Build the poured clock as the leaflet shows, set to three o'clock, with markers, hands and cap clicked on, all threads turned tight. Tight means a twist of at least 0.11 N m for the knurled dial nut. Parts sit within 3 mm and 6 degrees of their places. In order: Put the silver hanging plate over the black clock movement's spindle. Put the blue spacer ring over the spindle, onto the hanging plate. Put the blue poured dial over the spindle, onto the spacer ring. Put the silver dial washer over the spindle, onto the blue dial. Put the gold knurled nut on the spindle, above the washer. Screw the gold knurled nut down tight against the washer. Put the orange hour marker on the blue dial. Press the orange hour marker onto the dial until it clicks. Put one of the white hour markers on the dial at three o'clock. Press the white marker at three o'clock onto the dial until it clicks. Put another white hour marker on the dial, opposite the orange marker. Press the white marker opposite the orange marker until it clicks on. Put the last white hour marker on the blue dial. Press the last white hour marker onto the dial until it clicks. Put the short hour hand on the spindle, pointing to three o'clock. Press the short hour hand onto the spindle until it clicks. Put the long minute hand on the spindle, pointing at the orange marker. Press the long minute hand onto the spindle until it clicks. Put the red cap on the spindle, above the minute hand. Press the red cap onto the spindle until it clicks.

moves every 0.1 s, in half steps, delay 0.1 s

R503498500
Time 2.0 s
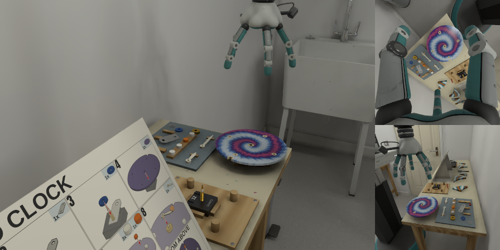C526 R548563481500600500449500414158t500410647i585472647m553573647r447573647l415472647e599439417

B500496500
B500485500
B500470500
B500456500
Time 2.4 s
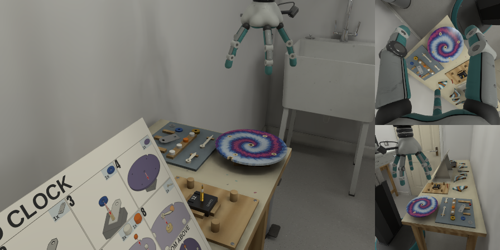C526 R550563483500600500449501414158t500410647i585472647m553573647r447573647l415472647e600439420

B500447499
B500443499
B500444500
B500449500
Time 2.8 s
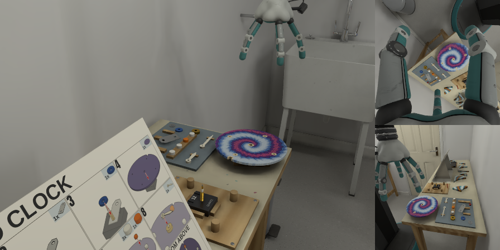C526 R563563505500600500449500414158t500410647i585472647m553573647r447573647l415472647e611439439

B500457500
B500469500
B500484500
hold
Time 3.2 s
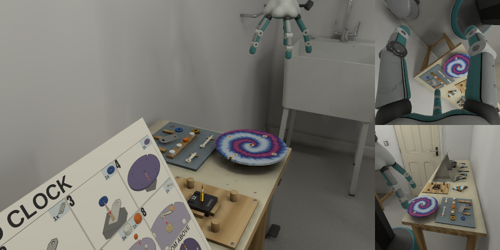C526 R571563520500600500449500414158t500410647i585472647m553573647r447573647l415472647e621439455

hold
hold
hold
hold
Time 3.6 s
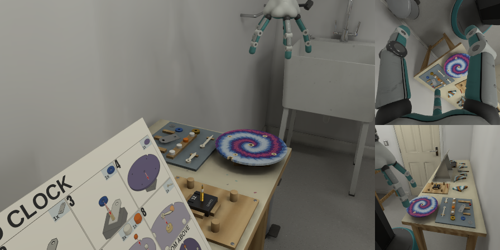C526 R571563519500600500449500414158t500410647i585472647m553573647r447573647l415472647e622439456

hold
hold
hold
hold
Ri505499498l495499498
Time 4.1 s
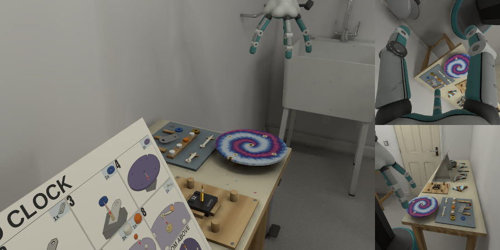C526 R571563519500600500449500414158t500410647i585472647m553573647r447573647l415472647e622439456

Ri513496493l487496493
Ri519494489l481494489
Ri518494489l482494489
Ri513496491l487496491
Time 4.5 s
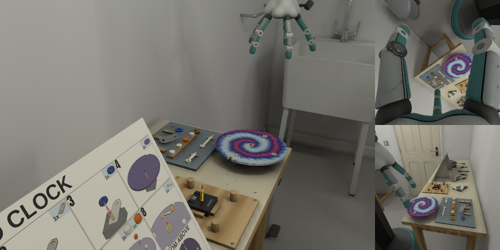C526 R571563519500600500449500414158t500410647i600468639m553573647r447573647l400468639e622439456

Ri510497492l490497492
hold
hold
R495504496500506500500t500502500m499499500r501499500
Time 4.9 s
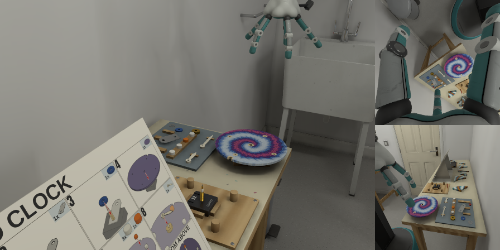C526 R571563519500600500449500414158t500410647i612464630m553573647r447573647l388464630e622439456

R488508493502510501500t500505500m497496500r503496500
R479514492500514503500t500508500m495493500r505493500
R474518488500518503500t500510500m494492500r506492500
R469520488500524503500t500510500m494492500r506492500
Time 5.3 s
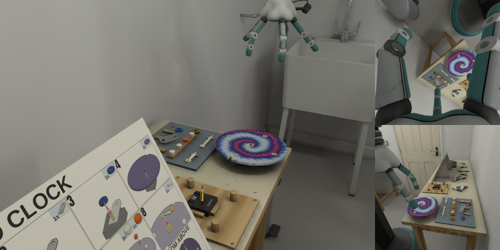C526 R567566518499600500442500419150t500417647i612464630m549567647r451567647l388464630e620440457

R463522486500526503500t500508500m494492500r506492500
R460528483500528503500t500506500m494491500r506491500
R457530484502530504500t500505500m494491500r506491500
R455528484502532504500t500506500m494491500r506491500
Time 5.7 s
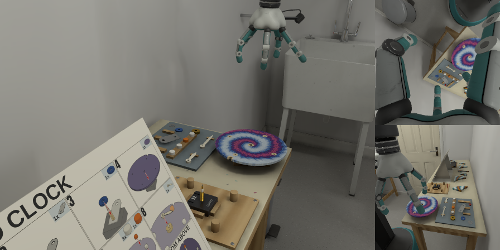C526 R558572515498600501426499433126t500427647i612464630m541557647r459557647l388464630e615442459

R455528484500532503500t500507500m494491500r506491500
R456530482499532504500t500507500m493491500r507491500
R456530482501532506500t500508500m493491500r507491500
R456528482501532506500t500508500m493491500r507491500
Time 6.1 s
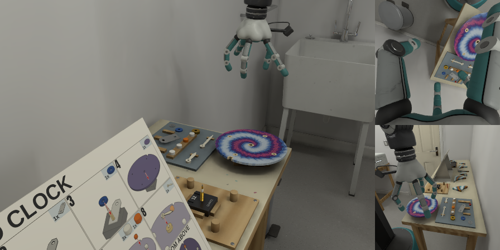C526 R548578511496600503412497453104t500435647i612464630m534546647r466546647l388464630e608446461

R455528484499532504500t500508500m493491500r507491500
R456530482499532504500t500508500m493490500r507490500
R456530482499530504500t500509500m493490500r507490500
R455528484499530504500t500510500m493490500r507490500
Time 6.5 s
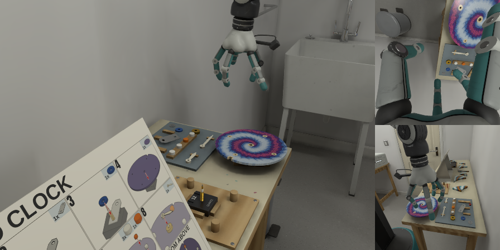C526 R537585508494600504403495476079t500445647i612464630m526536647r474536647l388464630e600450462

R455528484498532506500t500511500m493490500r507490500
R456530482500532507500t500511500m493490500r507490500
R456530482501532506500t500511499m496495499r504495499
R455528484499532504500t500511499m497496499r503496499
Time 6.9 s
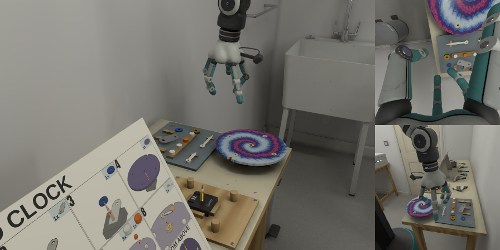C526 R527592504491599505400491500052t500459647i612464630m518524647r482524647l388464630e593456462

R455528484498530506500t500511500
R457530484498530506500t500503500
R457530484498532506500t500509496i499500501m493491496r507491496l501500501
R455528484498532506500t500501500i500500499m500499500r500499500l500500499
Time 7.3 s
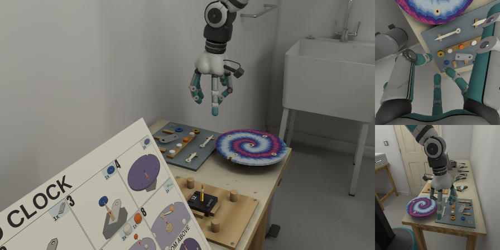C526 R516599500489599506404488524041t500469647i612464630m516522646r484522646l388464630e585462462

R455528484498532506500t500503501
R456528485498532506500m503504502r497504502
R457530484498530506500t500505498i502499498m497497499r503497499l498499498
R457528484495530506500t500501500i502499498m500501501r500501501l498499498
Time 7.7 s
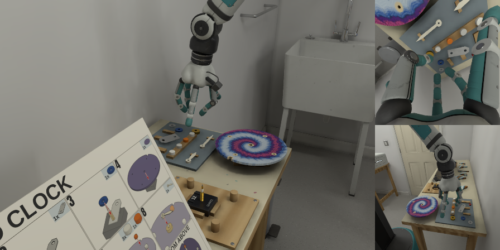C526 R505606497487599508413485547037t500472647i609465633m515521646r485521646l391465633e578469461

R459526485495530506500
R462524487498526506500i504499496l496499496
R467522488498524506500
R469520488498522506500
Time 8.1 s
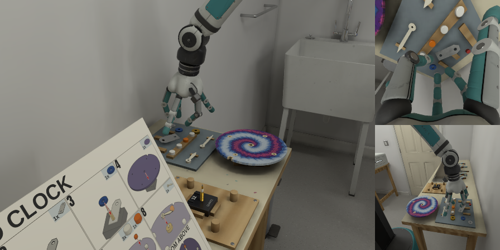C526 R496612494485599508426483565036t500473647i609465633m515521647r485521647l391465633e572477460

R473518490498518503500i502499498l498499498
R479514492498516503500
R483510493499514504500
R486508495500510503500i504499496l496499496
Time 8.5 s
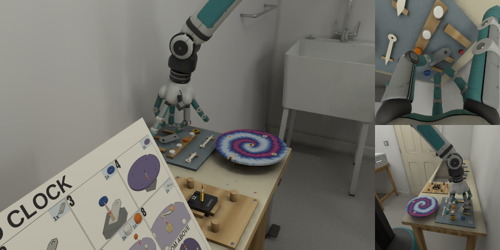C526 R490616491484598509436483575037t500473647i609465633m515521647r485521647l391465633e569483459

R490506497499508502500
R496502499
hold
hold
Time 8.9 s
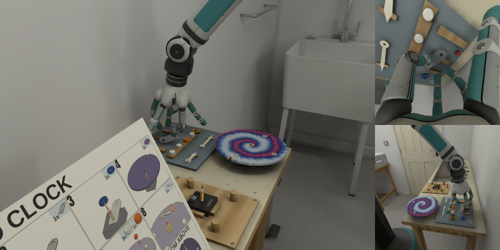C526 R488618491484598509440483578037t500473647i610465632m515521647r485521647l390465632e567486458

hold
hold
R504496501
hold
R504496501
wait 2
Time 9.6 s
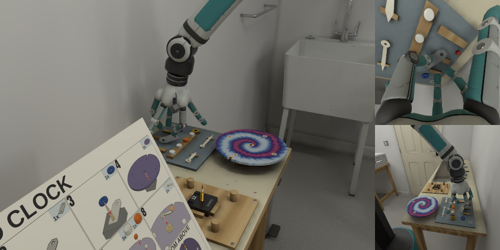C526 R488617491484598509440483578037t500473647i610465632m515521647r485521647l390465632e567485458

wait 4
R503516502
R504532505
R502534504
R502524501
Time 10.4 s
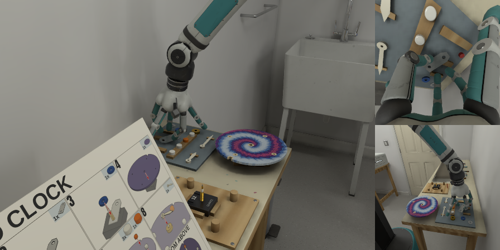C526 R488622491484598509440483578037t500473647i610465632m515521647r485521647l390465632e566488459

hold
R503500500
hold
hold
Rt500503501m498496500r502497500
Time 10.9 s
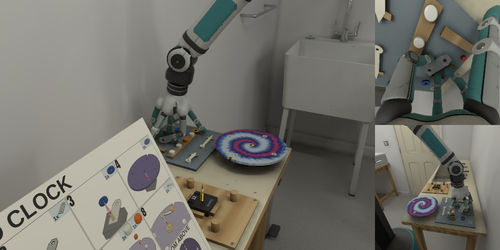C526 R488624491484598509440483578036t500474646i610465632m515521647r485521647l390465632e565490459

Rt500504501m497495500r503495500
Rt500504500
Rt500506500m496495500r504495500
Rt500506500m496495500r504495500
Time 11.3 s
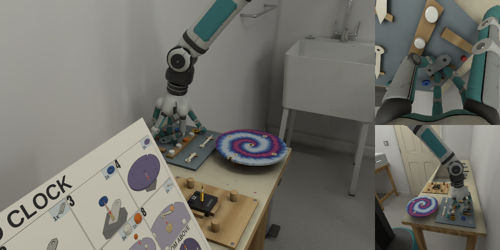C526 R488624491484598509440483578027t500477647i610465632m513517647r487517647l390465632e565490459

Rt500501500r504495500
R504502501498500499500t500498499m495495499r500500499
Rm495494499
Rr499501499
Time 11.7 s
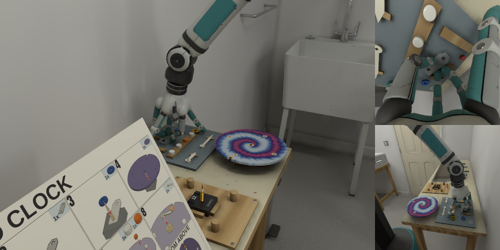C526 R487624491483598509440483578021t500479647i610465632m510513648r490514647l390465632e566490459

Rm495495499
Rm495495499
Rm496495499
R508506499m497496500r500499500
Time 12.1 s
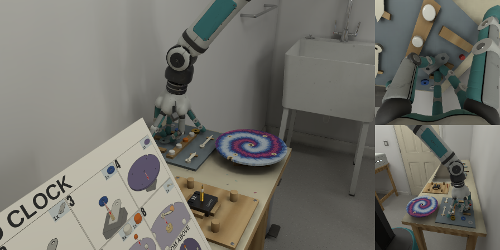C526 R487624491483598509440482578019t500478646i610465632m507510648r489515647l390465632e566490459

Rt500503499i502499498m497496497r502497499l498499498
Ri499500500l501500500
Rt500504499i499500501m496496496l501500501
Ri499500501l501500501
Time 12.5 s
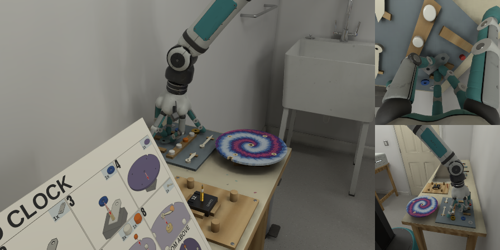C526 R488624491483598509440483578015t500479646i608465634m506508647r491513646l392465634e566490459

hold
Ri499500500l501500500
R506502499
R506500499
R504496501i496501503l504501503
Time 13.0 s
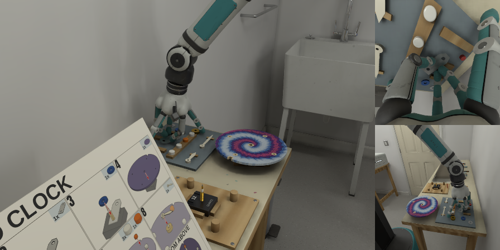C526 R488624491483598509440483578015t500479646i606466635m505508647r491512646l394465635e566490459

R504492501
R504488501
R503486500
R503486500
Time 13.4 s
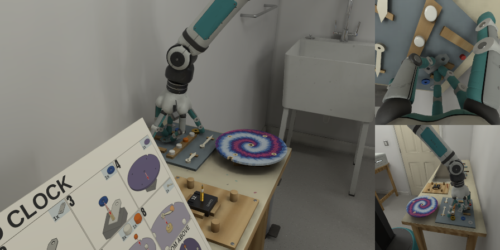C526 R488623491484598509440483578015t500479646i602466638m505508647r491512646l398466638e566489459

hold
hold
hold
hold
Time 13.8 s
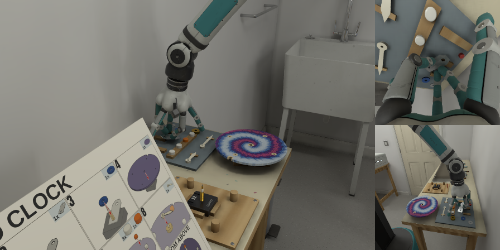C526 R488621491484598509440483578014t500479646i602467638m505508647r491512646l398467638e566488459

hold
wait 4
R502502504
R502504507
R502506507
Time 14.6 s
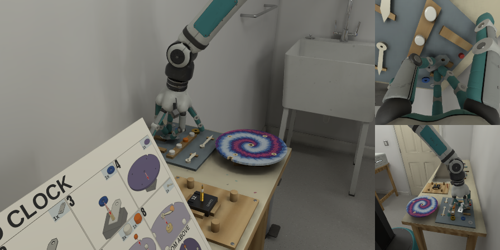C526 R488622491484598509440483578014t500479646i602467638m505508647r491512646l398467638e566488459

R501506506
R502506504
R502502501
R503500500
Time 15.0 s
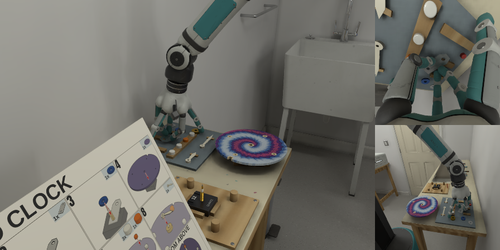C526 R488624492484598509440483578015t500479646i602467638m504509647r491512646l398467638e566490460

hold
hold
Rm499497498
Rt500500499i503499498m502500499r499502500l497500498
Rt500497500i507498494m507508500r496506501l493498494
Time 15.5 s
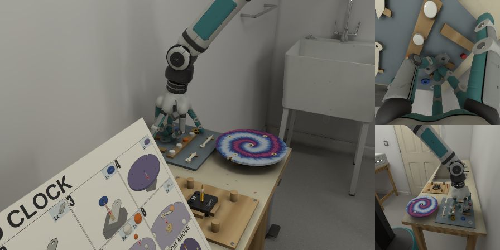C526 R488624492484598509440483578015t500479646i602467638m505509647r491512646l398467638e566490460

Rt500494500i510497492m511512500r494509501l490497492
Rm510512501l491497493
hold
Ri502500498
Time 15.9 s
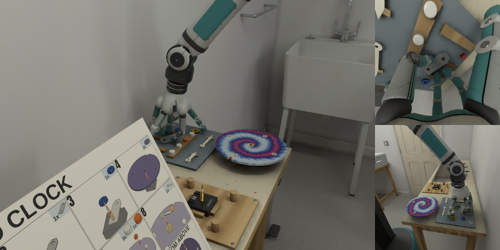C526 R488624492484598509440483578032t500474646i611464631m513518646r486520647l389464631e566490460

Rr499501500
Rm500501500
Ri502499498
hold
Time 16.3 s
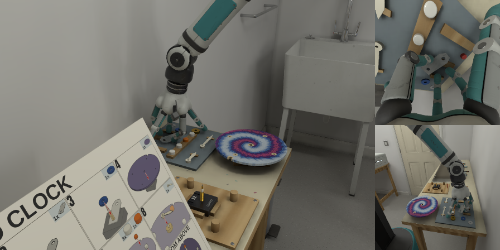C526 R488624492484598509440483578037t500473646i611464631m516522647r484522647l389464631e566490460

hold
hold
R502496501i500500499
R502494501
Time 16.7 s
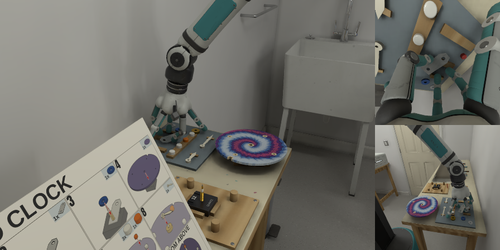C526 R488624492484598509440483578038t500473646i613463629m516522647r484522647l389464631e566490460

R503492500i501500499
R504492501i502499498
Ri502499498
R502496501i503499497
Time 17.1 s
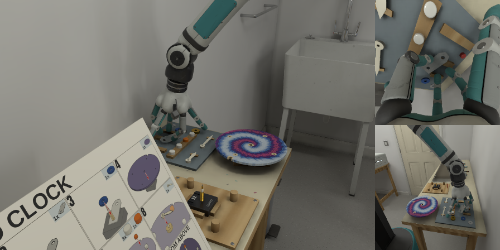C526 R488623492484598509440483578038t500473646i610464632m516522647r484522647l389464631e566490460

hold
hold
Ri503499497
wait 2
R509498502502496501500m499499500r501499500
R513502502504494501500t500505498i501500499m497495498r503496498l500500499
R513506502t500501500i502499498m499498500r501499500l499499498
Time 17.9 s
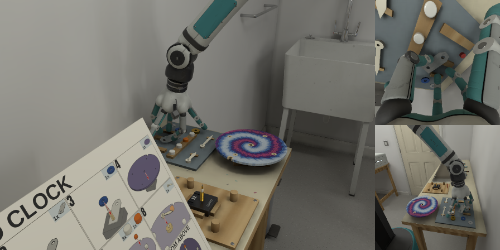C526 R488623492484598509439483577038t500473646i611464631m516522647r484522647l389464631e566489460

R510508500503496500500t500503499i502500498m498497499r502497499
R506506502t500507497i499500500m496494497r505494497l499500499
Rt500500501i502500498m499500500r500499500l496499496
Rm502502501r498502501l496499496
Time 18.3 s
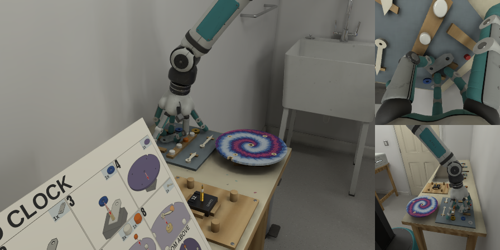C526 R490625493483598511437481575028t500478645i610464632m513518646r487518645l392464633e566489460

Ri502499498m503504502r497504502l494498494
Rt500499501i504498496m500500501r500501501l495499496
R503498500t500503501m498497501r502497501
Rt500504500m497496500l497499497
